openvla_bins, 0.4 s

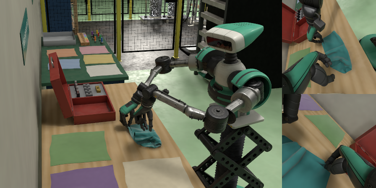R -77 171 1860, -3 91 41, -91 15 -39, 0, tips 15 38 125, 17 50 125, 6 48 125, -10 43 56, -22 42 51. L 33 171 1680, 17 98 14, 52 3 -85, 31, tips 15 -24 124, 24 -70 125, 6 -70 126, -10 -40 66, -21 -39 59. Base. Camera 951, 2 -91 -41

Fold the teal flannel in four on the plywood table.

128 128 128 128 128 128 0 128 128 128 128 128 128 128 128 128 128 128 128 128 128 128 128 157 146 128 128 128 82 128 128 128 128 128 128 128 128 128 128 128 128 128 128 128 128 128 128
